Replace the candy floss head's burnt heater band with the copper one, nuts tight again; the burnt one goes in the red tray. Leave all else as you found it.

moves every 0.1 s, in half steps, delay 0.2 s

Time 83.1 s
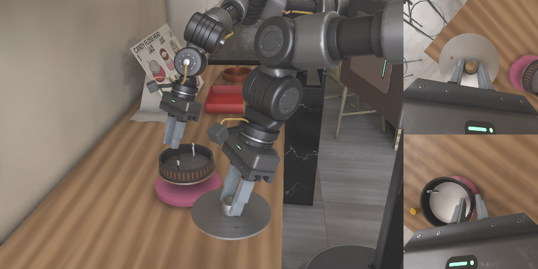C527 R474620465471593477438500578023e531541529 L508607386467594488466500594031e576524358

hold
hold
R500498500500500500477
hold
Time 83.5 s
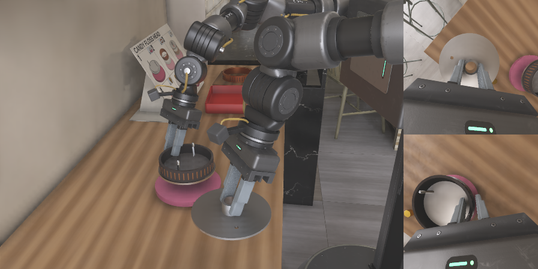C527 R475622465471593477438500578023e530542530 L508607386467594488466500594031e576524358

hold
hold
hold
hold
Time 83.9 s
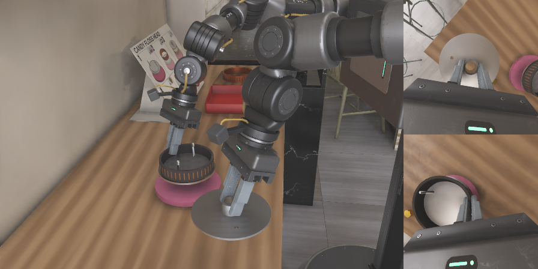C527 R474622465471593477438500578006e530542529 L508607386467594488466500594031e576524358

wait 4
R502498501
hold
hold
R502470501
R501438503
R503408509500504500500
R509404523500510500500
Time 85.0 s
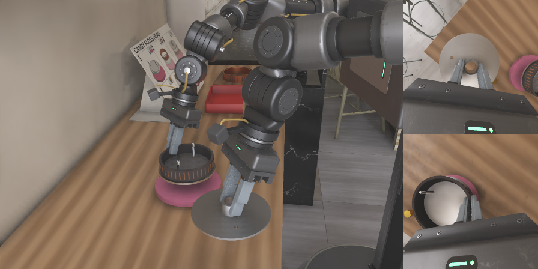C527 R474618465471593477438500578006e531539530 L507607386467594488466500594031e576524358

R521428556498512499500
R532464592499512497500e492454604
R535496615499512497500e489472624
R539512620499510497500e494486624
